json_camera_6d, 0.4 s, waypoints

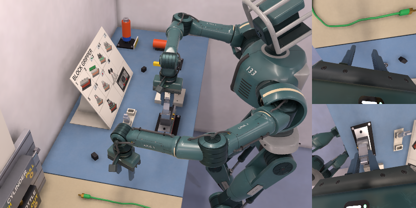R 45 -6 1456, -2 74 67, -98 -15 14, 23. L -113 254 1308, -1 74 67, -84 -37 40, 46. Base. Camera 1161, 2 -74 -67
{"right": {"position": [0.045, -0.006, 1.456], "rotation": [-0.200, 0.657, -0.727, -0.980, -0.146, 0.138], "gripper": 0.023}, "left": {"position": [-0.113, 0.254, 1.308], "rotation": [-0.545, 0.560, -0.624, -0.838, -0.373, 0.398], "gripper": 0.046}, "base": [0.000, 0.000, 0.000]}

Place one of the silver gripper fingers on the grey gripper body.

{"right": {"position": [0.045, 0.009, 1.469], "rotation": [-0.200, 0.657, -0.727, -0.980, -0.147, 0.138], "gripper": 0.000}, "left": {"position": [-0.113, 0.254, 1.308], "rotation": [-0.545, 0.560, -0.624, -0.838, -0.373, 0.398], "gripper": 0.046}, "base": [0.000, 0.000, 0.000]}
